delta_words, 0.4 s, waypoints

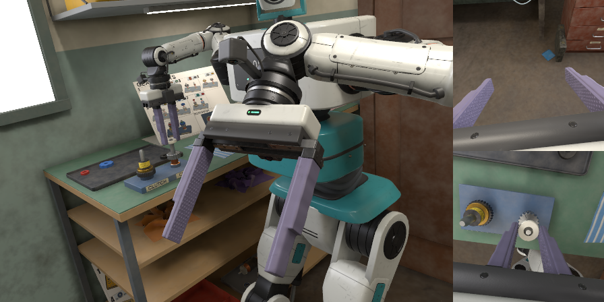R -224 311 1138, 0 100 0, 73 0 68, 36. L -36 219 343, -43 69 -58, -80 0 59, 128. Base. Camera 429, -4 31 95, 99 14 0

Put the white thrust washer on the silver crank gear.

R left 1 down 10 away 1 close 5 L right 0
